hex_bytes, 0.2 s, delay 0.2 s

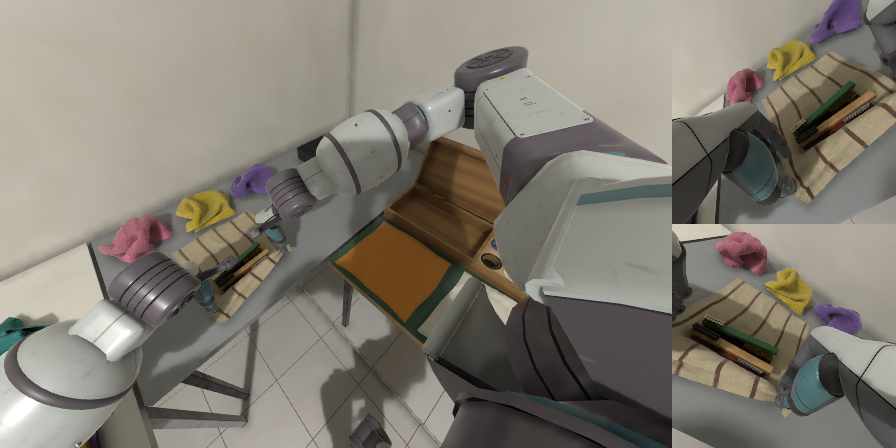R -167 536 397, 9 99 -9, -70 13 70, 0, tips 19 47 154, 26 62 154, 6 62 155. L -317 542 233, 6 100 -7, 70 -9 -70, 30, tips 21 -32 154, 30 -83 155, 6 -81 155. Base. Head -45 48. Camera 1408, 0 74 67, 100 0 0

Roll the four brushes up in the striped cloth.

800800800800800800FFF8008008008008008008008008008188248568408007F2B1C800800800800800800800800800800800800800800
